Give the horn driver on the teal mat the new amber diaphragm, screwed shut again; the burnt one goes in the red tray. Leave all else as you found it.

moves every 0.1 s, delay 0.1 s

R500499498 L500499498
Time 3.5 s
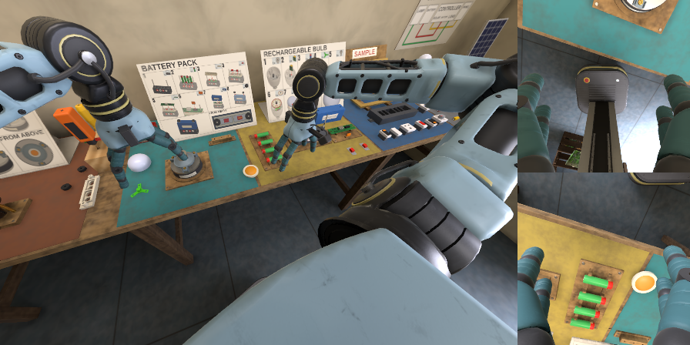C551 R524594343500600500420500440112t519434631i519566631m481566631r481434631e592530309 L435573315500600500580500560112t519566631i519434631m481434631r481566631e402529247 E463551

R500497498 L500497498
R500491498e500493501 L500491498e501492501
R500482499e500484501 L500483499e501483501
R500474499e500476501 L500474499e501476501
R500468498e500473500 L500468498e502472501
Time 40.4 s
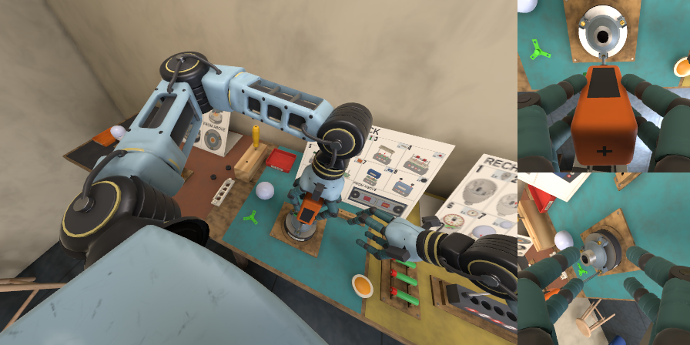C550 R563609292466577554542564436044t519470631i519529631m481530631r481470631e609568190 L528594301498600497588500452031t520524629i519476630m481475630r481526630e462537340 E541550

hold
L499498499
L499490499
L499479499
L499470499
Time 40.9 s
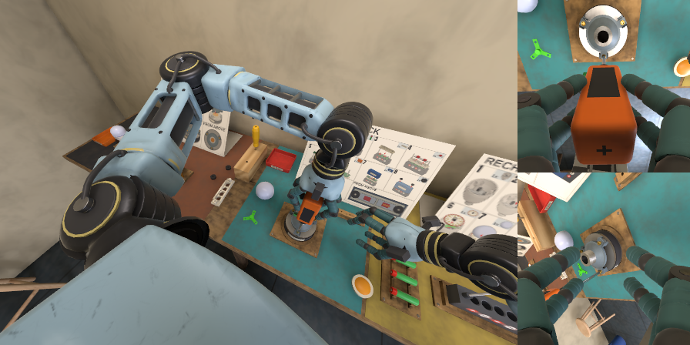C550 R563609291466577554542564436044t519470631i519529631m481530631r481470631e609567190 L528593301498600497588500452031t520524629i519476630m481475630r481526630e462537339 E541550

L498472499
L499478499
L499487499
hold
hold
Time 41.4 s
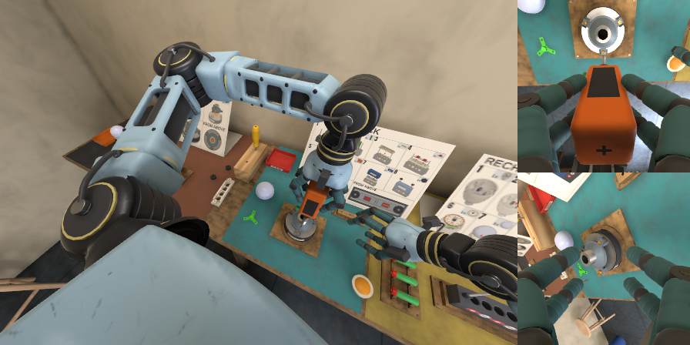C550 R563609291466577554542564436044t519470631i519529631m481530631r481470631e609567190 L528584301499600497588500452031t520524629i519476630m481475630r481526630e461533338 E541550

hold
hold
R492501504498498497500e501498513 L493495508e492497500
R484502509496496494500e500498527 L487492520e481498500
R478503513493493490500 L478492536
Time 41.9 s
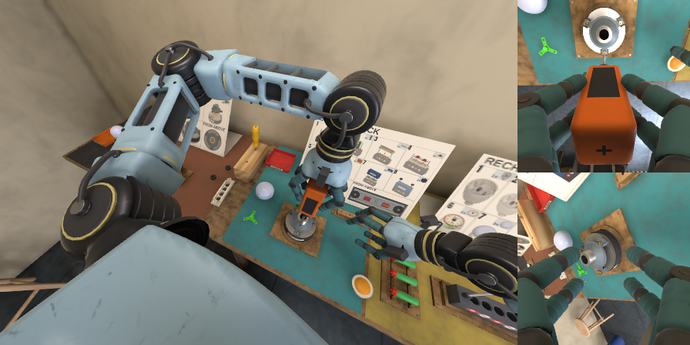C550 R562609292466578553544563436044t519470631i519530631m481530631r481470631e608567191 L527583302498600497588500452031t520524629i519476630m481475630r481526630e460533339 E541550

R476503514491491486500 L470494548
R475502514490489485500 L465496556
R476502514489488484500 L464496558501500501500
R476503514489488485500 L464496559
R476503513488488485500 L464496558
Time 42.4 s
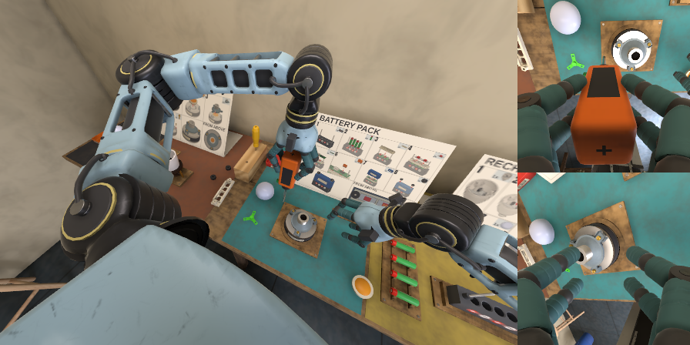C550 R553611298476590536564543436044t519470631i519530631m481530631r481470631e607566210 L515581324499600496588499452031t520524629i519476630m481475630r481526630e443537338 E541550

R476503513488488486500 L464497559
R476503513487487487500 L464497559
R477503514487487487500 L464497559e478504492
R476503513487487488500 L464497558
R476503513487487489500 L464497558
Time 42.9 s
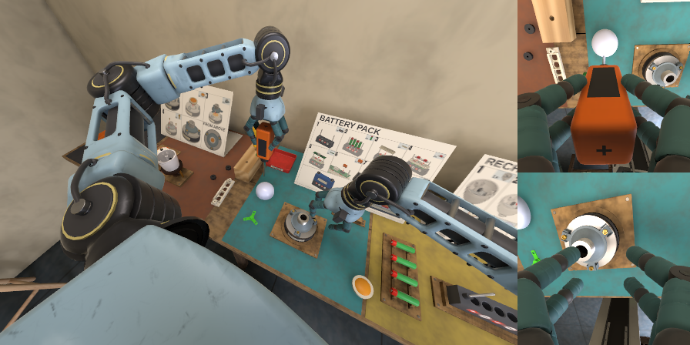C550 R543613304490598515581517444044t519470631i519530631m481530631r481470631e597561233 L500580350498600496588500452031t520524629i519476630m481475630r481526630e429541335 E541550

R475503513488488490500 L464499557
R477503512492491493500 L467505554
R480503510496495496500 L470511549
R487502506 L479516534
L488517519
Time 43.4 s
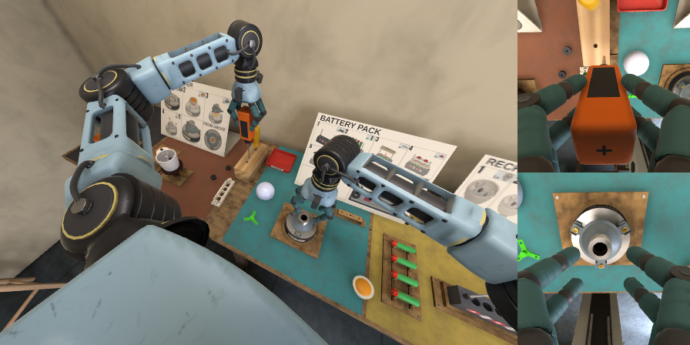C550 R534614309500600499589500455044t519470631i519530631m481530631r481470631e583558248 L487583373498600496588500452031t520524629i519476630m481475630r481526630e426543333 E541550

L495512507
hold
hold
L500499499
hold
hold
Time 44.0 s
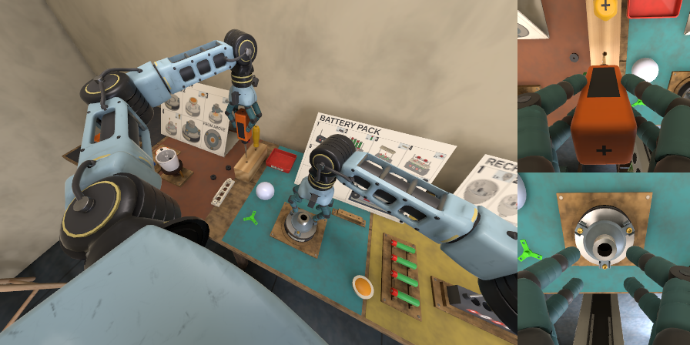C550 R533615310500600500589500455044t519470631i519530631m481530631r481470631e581558249 L484587377498600497588500452031t520524629i519476630m481475630r481526630e425544333 E541550

hold
hold
R500499497 L501497497
R501499496 L502497497
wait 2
L500498498
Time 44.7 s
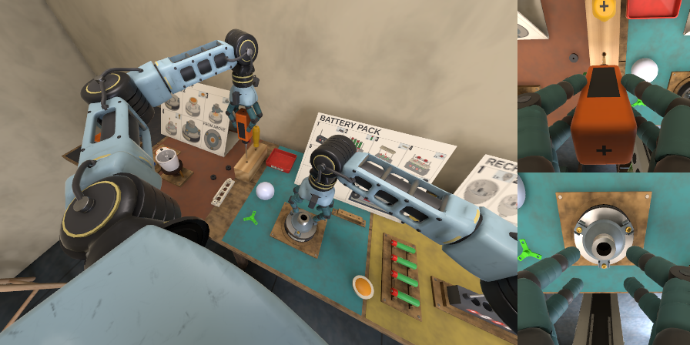C550 R533615309500600500589500455044t519470631i519530631m481530631r481470631e581558249 L485587377498600497588500452031t520524629i519476630m481475630r481526630e425544333 E541550

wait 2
R499510499 L499504498t499477491i500538480m500539480r500459480
R499522499 L499510498t499480493i500534484m500534484r500464484
R499534499 L499515498t499483494i500530487m500531487r500467487
R500538499t500505500i500494500m500494500r500505501 L499517498t499485495i500527489m500528489r500470488
R500534498 L500522498t499486496i500525490m500526490r500472490
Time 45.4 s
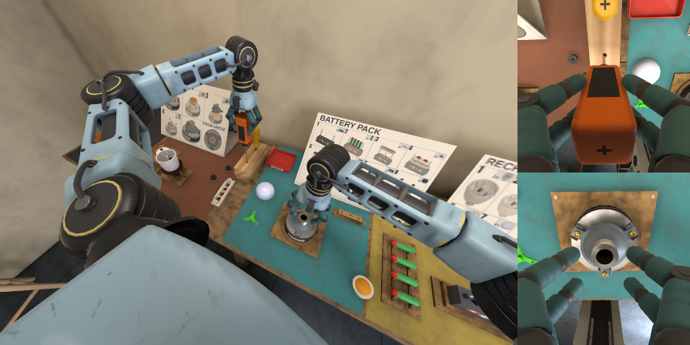C550 R533623309500600500589500455044t519470631i519529631m481529631r481470631e580561249 L484591377498600497588501452032t519524629i519476630m481475630r481527630e425545333 E541550

R501525498t500505500i500494500m500494500r500505500 L500526498t499487496i500524491m500524491r500474491
R500514497t500505500i500494500m500494500r500506500 L500531498t500488497i500523492m500523492r500475492
Rt500505500i500494500m500494500r500506500 L499539498t500491498i500517495m500517495r500481495
R500503502t500505500i500494500m500494500r500506500 L498545501t500496499i500505499m500506499r500493498
R500501505t500501500i500494500m500494500r500506500 L501492507500500499500t499500500i500498501m500499501r500499500
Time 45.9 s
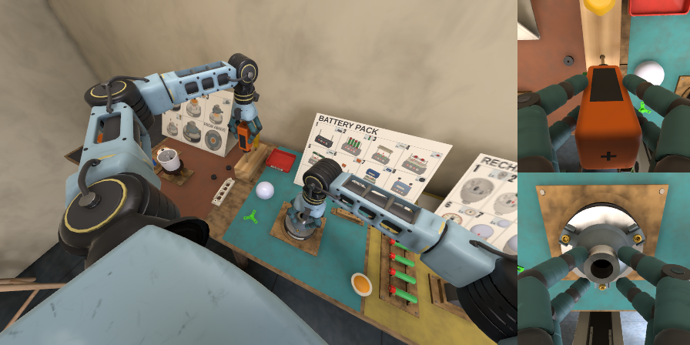C550 R533631311500600500589501455026t519478631i519520631m481520631r481478631e579565252 L484602378498600498588501452032t519525630i519477629m481475630r481528631e424547335 E541550

Rt500499500i500494500m500494500r500506500
Ri500494500m500499500r500506500
Ri500494500r500506500 Lt500499500
Rt500501500i500498499m500497499r500502499
Rt500505499i500493497m500491497r500507497 Lm500502499
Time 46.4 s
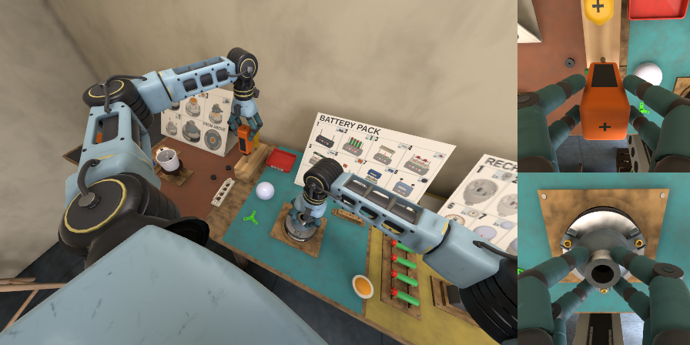C550 R533631310500600500589500455020t519478631i519514632m481517632r481485632e579565249 L485596377499600498588500452034t518526630i519475630m481473631r481529631e424547333 E541550

Rt500510497i500486493m500484494r500514494
Rt500514495i500478489m500478490r500521490 Lm500503499r500497499
Rt500511495i500478488m500479489r500521489
Rt500509496i500479489m500480490r500522489
Ri500480490m500482491 Lt500507500i500492500m500495500r500505500
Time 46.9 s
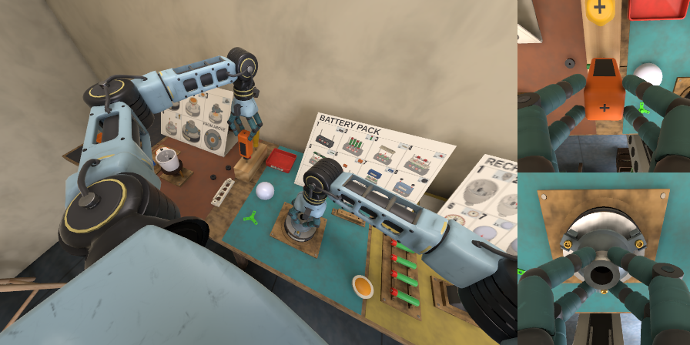C550 R533631309500600500589500455010t519485629i519511630m481511630r481486631e579565249 L485596377499600498588500452034t519525630i519475630m481473630r481528630e424547333 E541550

R499497499 Lt500516501i500483500m500484500r500515500
R499496499 Lt500515501i500484501m500481500r500518500
R500495499 Lt500510500m500488500r500511500
R500495498 Lt500504500i500495500m500496500r500504500
R500496498 Li500497500
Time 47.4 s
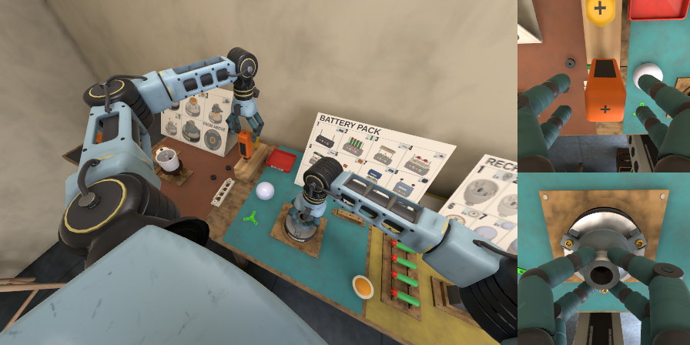C550 R533630309500600500589500455010t519485629i519511630m481511630r481486631e579565249 L485596377499600498588500452066t519541631i519459631m481457631r481544631e424547333 E541550

R500496499 L500497498
R500496499 L500487498r500499500
R500494499 L501477498
R501485498 L503472495
R503474495 L506473490500501500500
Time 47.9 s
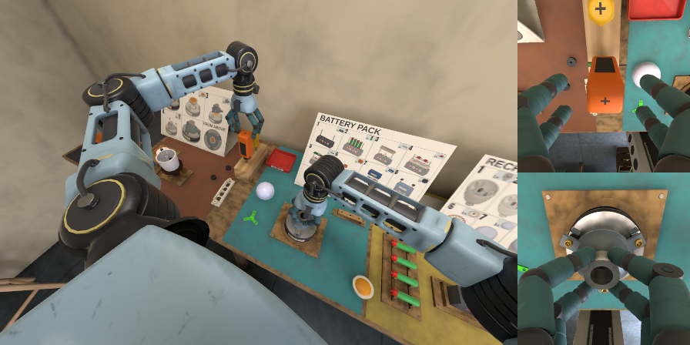C550 R533628309500600500589500455010t519485629i519511630m481511630r481486631e580564249 L485592377499600498588500452069t519542631i519457631m481457631r481543631e424546333 E541550

R512466488 L516480476500503500500
R522464479 L526487463500505500500t500495500i500505500m500505500r500495500
R535467469 L533495452500508500500i500507500m500508500r500492500e507495503
R544473461 L537501447500510500500i500504500m500504500r500495500e509496504
R549479457 L538508445500511499500t500494500i500508500m500509500r500491500e514498506
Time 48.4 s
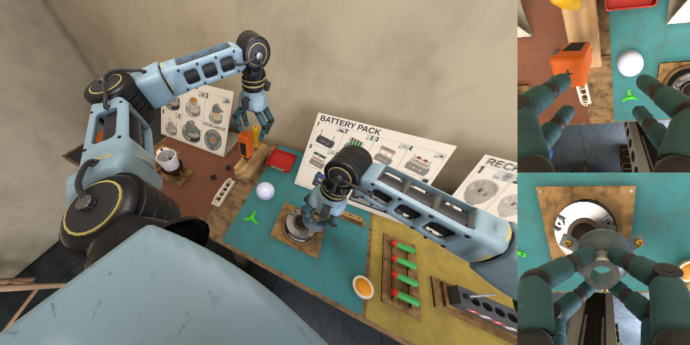C550 R541615302500600501589501455010t519485629i519511630m481511630r481486631e588559244 L494586365499600499584500446060t519538631i519462631m481462631r481538631e426544333 E541550

R550484455 L538515446500511499500t500500501i500501500m500500501r500500501e517499507
R551486454 L536522447500511499500t500501500i500499500m500499500
R551487454 L535527449500511499500r500503500
R551487454 L534531449499512499500t500501500
R551487454 L534533450499512499500
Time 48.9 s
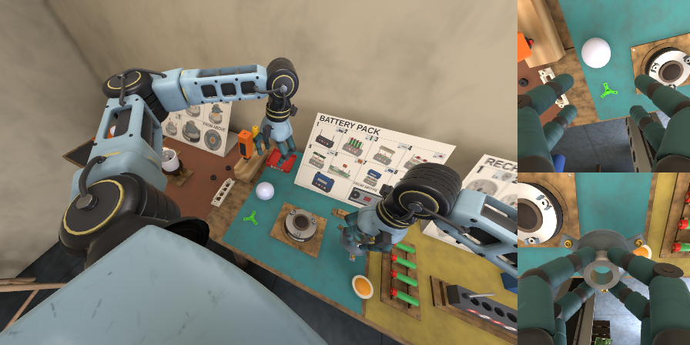C550 R562608284499600501589501455010t519485629i519511630m481511630r481486631e604555222 L509594343499600500574501433058t519537631i519463631m481463631r481537631e433544336 E541550

R549487456 L534534450499512499500
R545488459 L534535451500511499500
R535491467 L533535452500511499500e543509506
R525494476 L532536453500511498500e544511504
R514496487 L530537456500510498500e544511501
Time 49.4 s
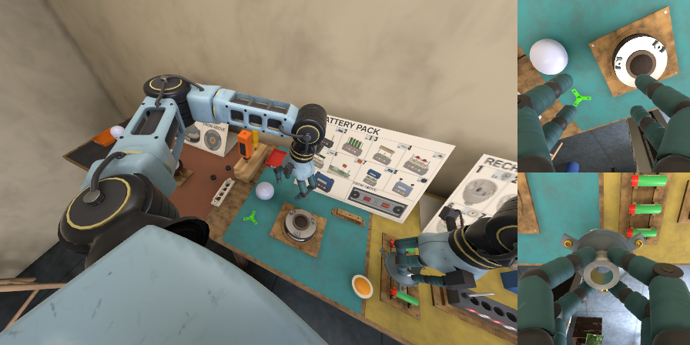C550 R580604267499600501589501455010t519485629i519511630m481511630r481486631e611553198 L524608323499600500562501421059t519538631i519462631m481463631r481537631e448547340 E541550

L526536461500508498500e542514498
L518532473
L510525484
L504515492
L500507496
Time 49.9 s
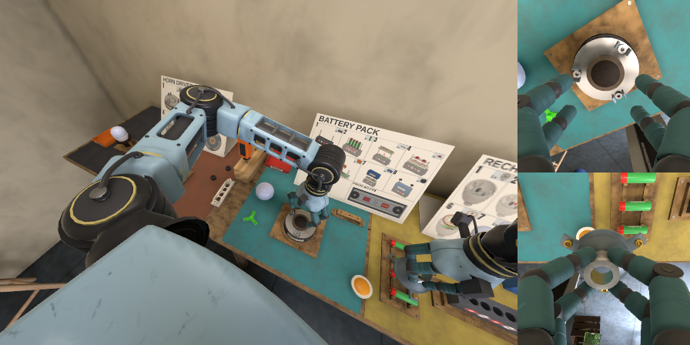C550 R583604265499600500589501455010t519485629i519511630m481511630r481486631e611552194 L532622310500600500555501416059t519538631i519462631m481463631r481537631e463553340 E541550

hold
L499500499500500500500
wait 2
Rt499508497i501481491m501482491r501522488
L499500500
R498499500 L498500501
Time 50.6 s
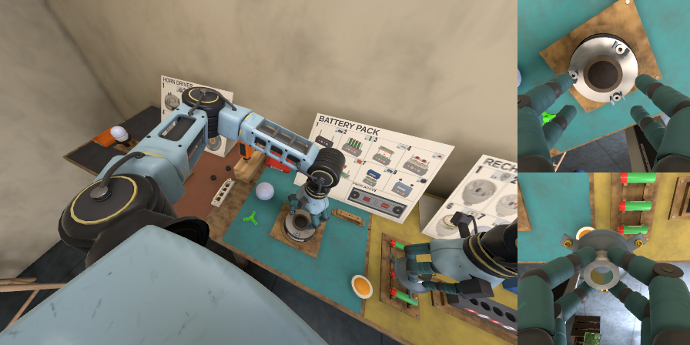C550 R583604265500600500589500455010t519485629i519511630m481511630r481486630e611552194 L533623310500600500555500416059t519538631i519462631m481463631r481537631e464554340 E541550

hold
hold
L499500500
hold
hold
L499511499
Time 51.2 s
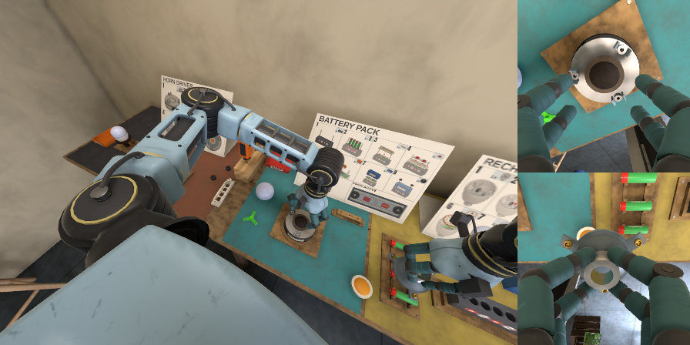C550 R583604265500600500589500455010t519485629i519511630m481511630r481487630e611552194 L532624310500600500555500416059t519538631i519462631m481463631r481537631e463554340 E541550

L500523498
L500533498
L500535499
L499529499
L498521499
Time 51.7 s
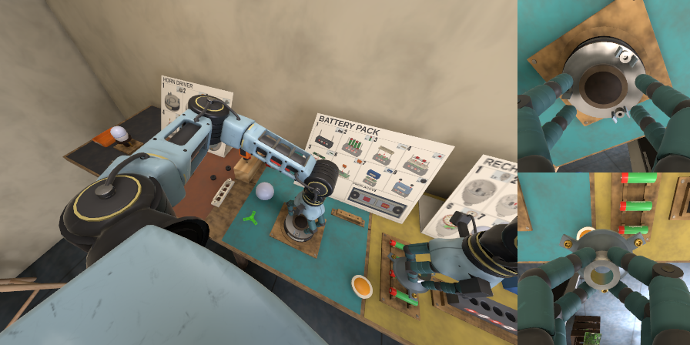C550 R583604265500600500589500455010t519485629i519511630m481511630r481487630e611552194 L533635310499600500555500416059t519538631i519462631m481463631r481537631e465558339 E541550

hold
hold
L499502500
Lt500495500i500505500m500505500r500495500
hold
Lm500505500
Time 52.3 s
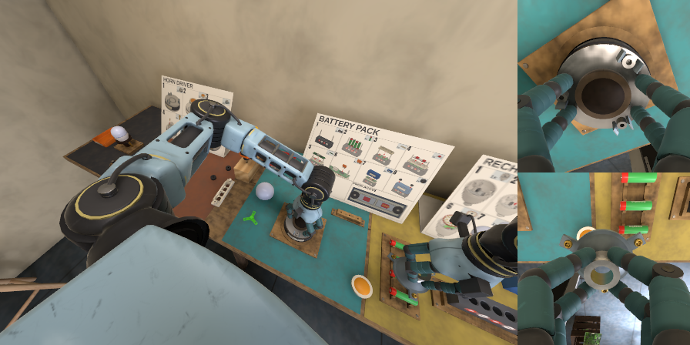C550 R583604265500600500589500455010t519485629i519511630m481511630r481487630e611552195 L533638310500600500555500416059t519537631i519462631m481463631r481537631e465561339 E541550

Lt500495500i500505500m500505500r500495500
Lt500495500i500505500m500505500r500495500
Lt500495500i500505500m500505500r500495500
Lt500495500i500505500m500505500r500495500
Lt500495500i500505500m500505500r500495500
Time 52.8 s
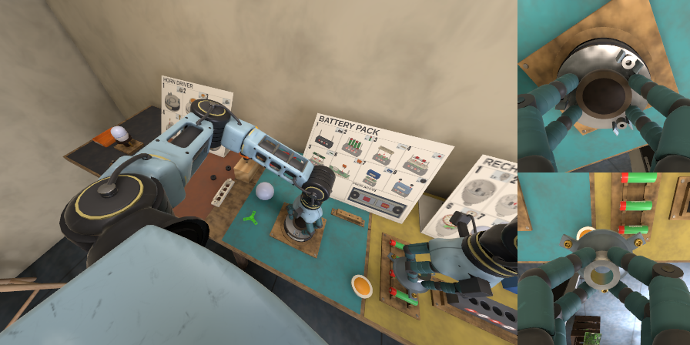C550 R583604265500600500589500455010t519485629i519511630m481511630r481487630e611552195 L533638310500600500555500416047t519531631i519468631m481469631r481532631e465561339 E541550

Lt500501500i500505500m500499500r500495500
Lt500499500i500502500m500502500r500498500
Lt500497499i500504499m500505499r500496499
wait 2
L499497499
L499491499
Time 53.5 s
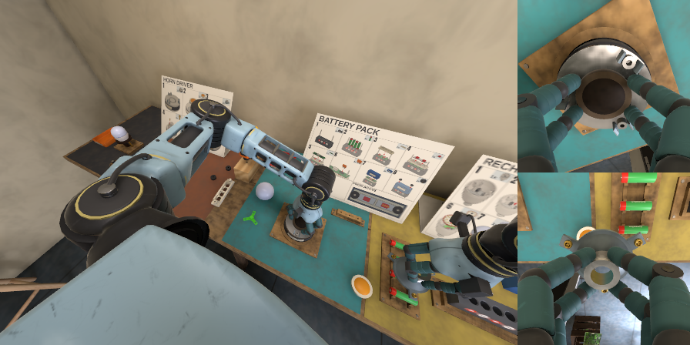C550 R583604265500600500589500455010t519485629i519511630m481511630r481487630e611552195 L533638310500600500555500416044t519530631i519470631m481470631r481530631e465561339 E541550

L499482499
L498475501
L492471509500499500500
L485471520501497500500
L476476534503494501500
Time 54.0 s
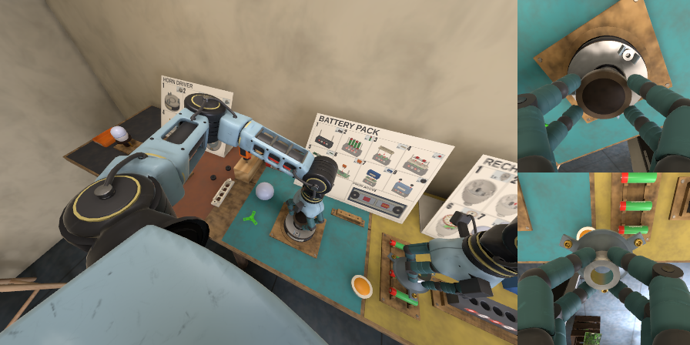C550 R583604265500600500589500455010t519485629i519511630m481511630r481487630e611552194 L531630312500600500556500417044t519530631i519470631m481470631r481530631e463557340 E541550

L469481546505491501500
L465487553506489501500
L464491556506488501500
L468493559506487501500
L473494562507487501500e476492497
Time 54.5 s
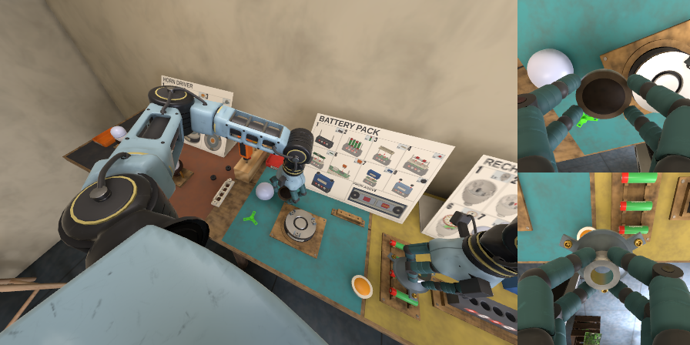C550 R583604265500600500589500455010t519485629i519511630m481511630r481487630e611552194 L519623332499600507567506426044t519530631i519470631m481470631r481530631e447553340 E541550

L482494565507487501500e487492499
L490493566507487501500e499495501
Rt500507498i501481491m501481490r501523488 L500493566508487500500
L508493566508487500500
L515494565508488499500
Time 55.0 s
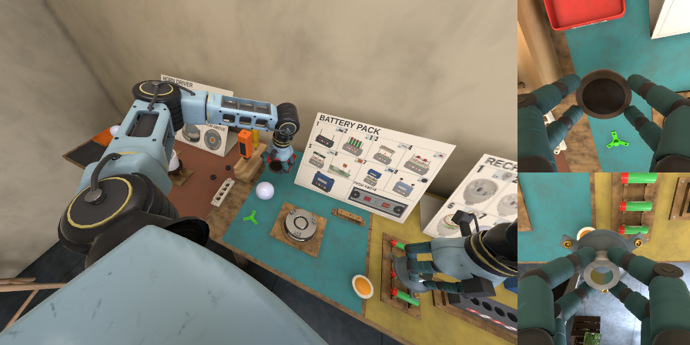C550 R583603265500600500589500455010t519485629i519511630m481511630r481487630e611552194 L514620361496599516580512441044t519530631i519470631m481470631r481530631e441550339 E541550

L519495563508488499500
L520498559508490499500
L519501552507491499500
L514507537
Rt499508497i501482491m501482491r501523488 L509511522
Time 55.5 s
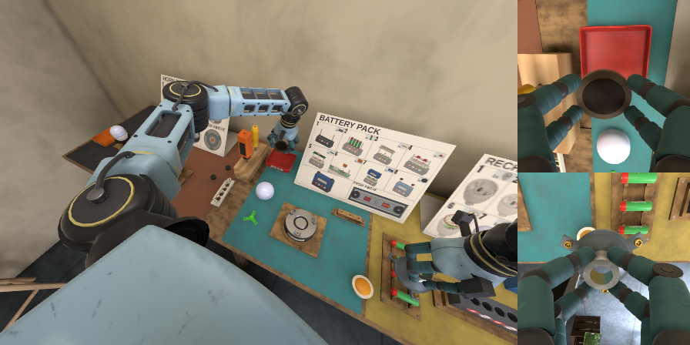C550 R583603265500600500589500455010t519484629i519511630m481510630r481487630e611552194 L521619386494597523588516456044t519530631i519470631m481470631r481530631e455551340 E541550

L504509510
hold
hold
hold
hold
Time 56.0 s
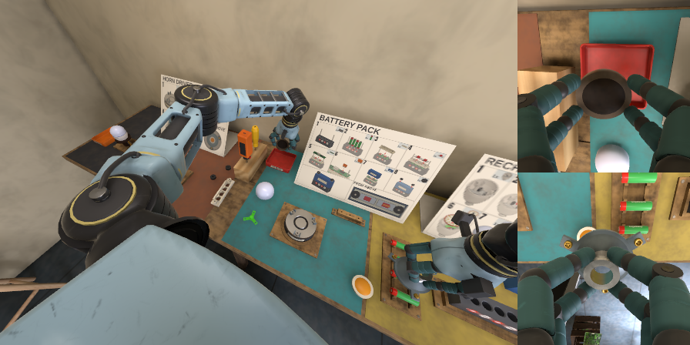C550 R583603265500600500589500455010t518484629i519511630m481510630r481487630e611552194 L523622391494597525589517457044t519530631i519470631m481470631r481530631e460553340 E541550

hold
L501509500
L503519502
L504534503
L504543503
L502544502
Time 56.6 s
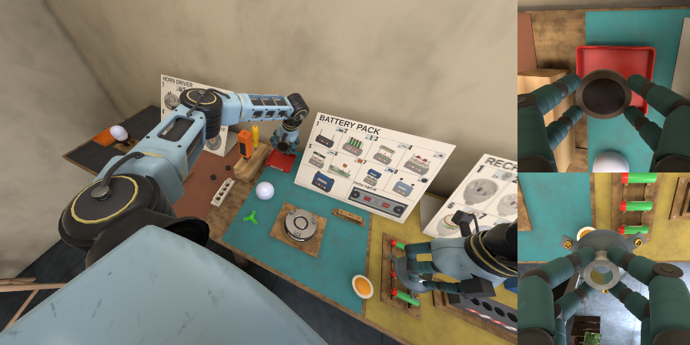C550 R583603265500600500589500455010t518484629i519511630m481510630r481487630e611552194 L524628392494597525589517457044t519530631i519470631m481470631r481530631e463555340 E541550

L501539500t500498500i500503500m500503500r500497500
L500529499t500499500i500501500m500501500r500499500
L499519498t500501500i500499500m500499500r500501500
L499510498t500503500i500497500m500497500r500503500
Lt500505500i500495500m500495500r500505500
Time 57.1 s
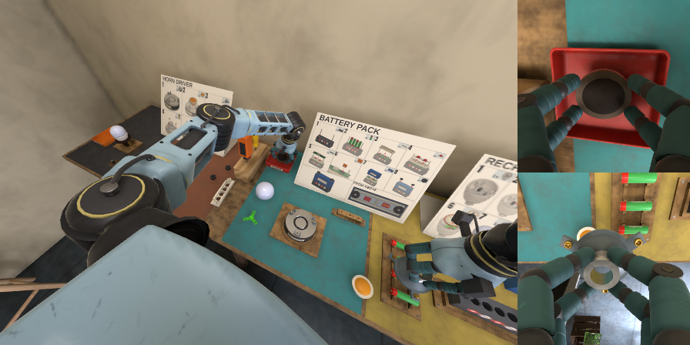C550 R583603265500600500589500455010t518484629i519511630m481510630r481487630e611552194 L524643392494597525589517457045t519531631i519469631m481469631r481530631e468563338 E541550

Lm500496500
hold
hold
hold
L499488499i500499500
L500474499
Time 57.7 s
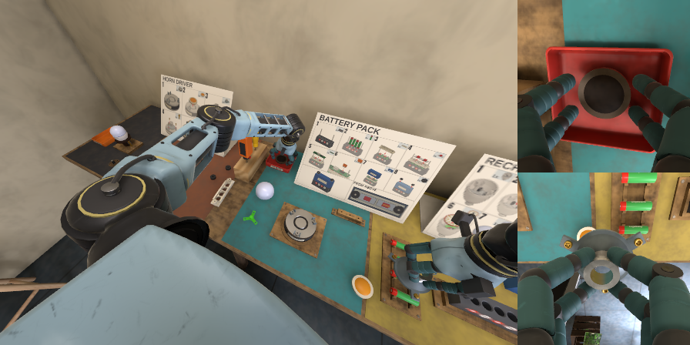C550 R583603265500600500589500455010t518484629i519511630m481510630r481487630e611552194 L524644392494597525589517457054t519535631i519465631m481465631r481535631e468564338 E541550

L500456499
L499444497t500505500i500495500m500495500r500505500
L497438493499500500500
L496439487498500500500m500496500e485471504
L494447478496499499500
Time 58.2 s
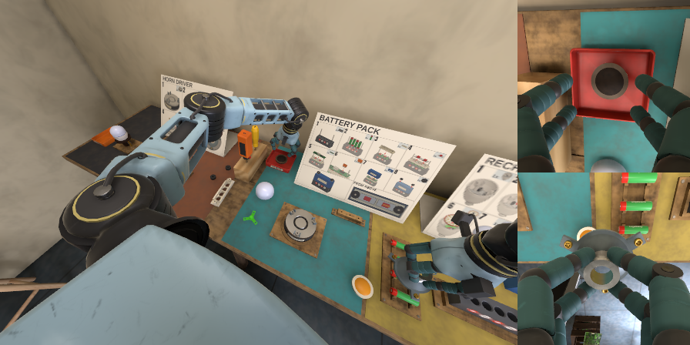C550 R583603265500600500589500455010t518484629i519511630m481510630r481487630e611552194 L524627392495597525589516457061t519539631i519462631m481462631r481538631e463555340 E541550

L493456469496499499500
L490468458495500500500
L488478449495500500500
L486488441495500500500
L486494436494500499500
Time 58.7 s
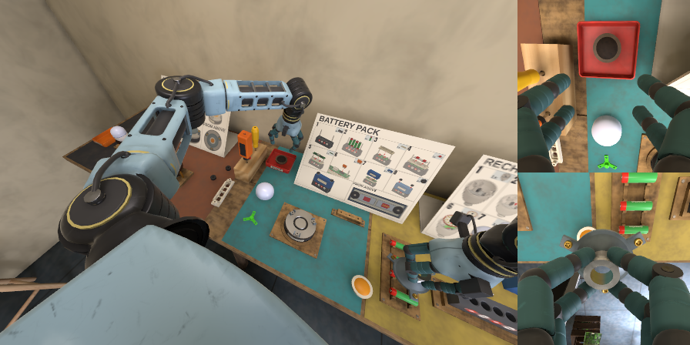C550 R583604265499600500589500455010t518484629i519511630m481510630r481487630e611552194 L521610378496598521589513456064t519540631i519460631m481460631r481540631e452548340 E541550

L489498433494500499500
L492499432494500500500
L498500431494500500500
L504500431494500500500e505499501
L511500431493500499500e514498502
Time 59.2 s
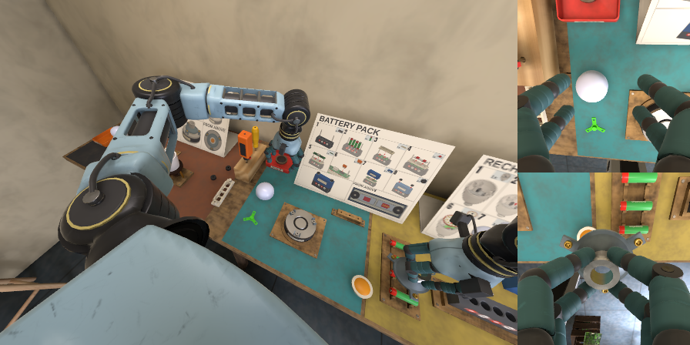C550 R583603265500600500589500455010t518484629i519511630m481510630r481487630e611552194 L517609350498599515589509455064t519540631i519460631m481460631r481540631e442548339 E541550

L516500432493500499500e523498503
L521501434494500499500e533500503
L526500436494500499500e541499502
L530500438494500499500
L532500439494500499500
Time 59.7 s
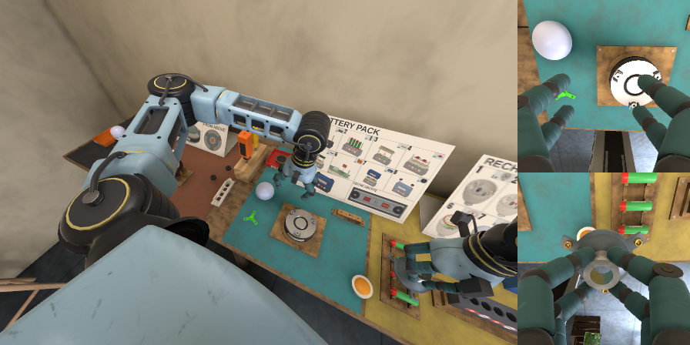C550 R583603265500600500589500455010t518484629i519511630m481510630r481487630e611552194 L524609322499600507589504455064t519540631i519460631m481460631r481540631e452547340 E541550

L532500442495500499500
L531500446496500499500
L525499456497500499500
L518499468
L509500481
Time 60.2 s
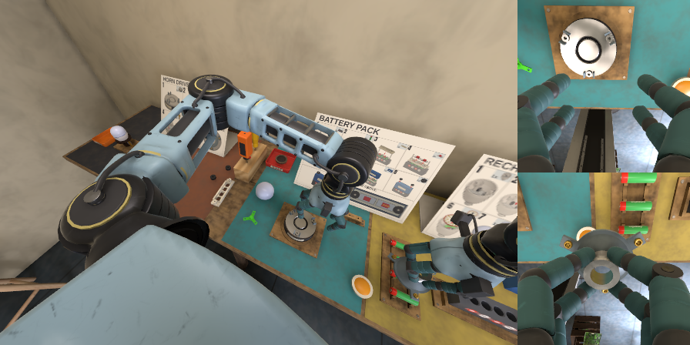C550 R583603265500600500589500455010t518484629i519511630m481510630r481487630e611552194 L537608299500600502589501455064t519540631i519460631m481460631r481540631e472547338 E541550

Rt500509497i501482492m501483492r501523488 L503500491
hold
hold
hold
hold
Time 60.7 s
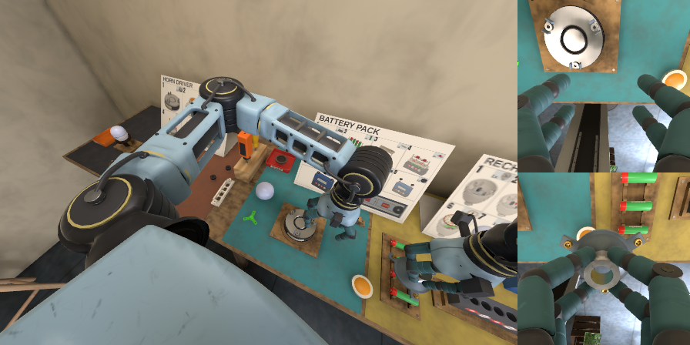C550 R583603265500600500589500455010t519485629i519511631m481511630r481487630e611552194 L540608295500600501589500455064t519540631i519460631m481460631r481540631e477547337 E541550

hold
hold
B500499500
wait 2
B500498500
B500497500
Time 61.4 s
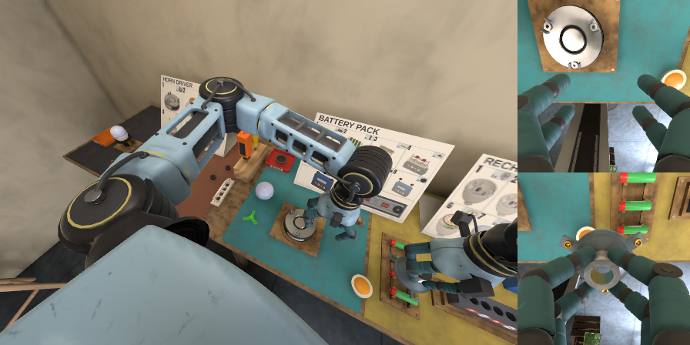C550 R583603265500600500589500455010t519485629i519511631m481511630r481487630e611552194 L540608295500600500589500455064t519540631i519460631m481460631r481540631e477547337 E541550

B500496500
B500495500
B500494500
B500493500
B500492500
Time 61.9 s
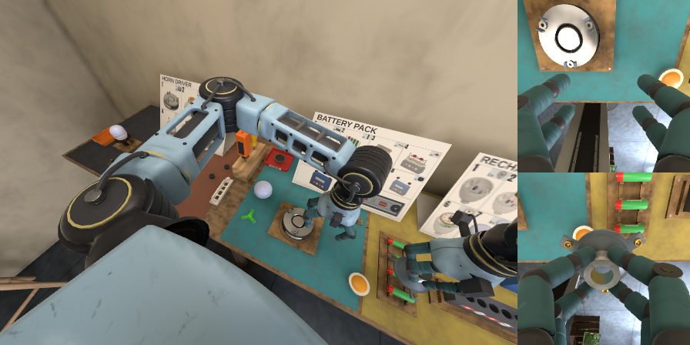C550 R583603265500600500589500455010t519485629i519511631m481511630r481487630e611552194 L540608295500600500589500455064t519540631i519460631m481460631r481540631e477547337 E541550

B501492500
B501491499
B500491499
B500490500
B500490500
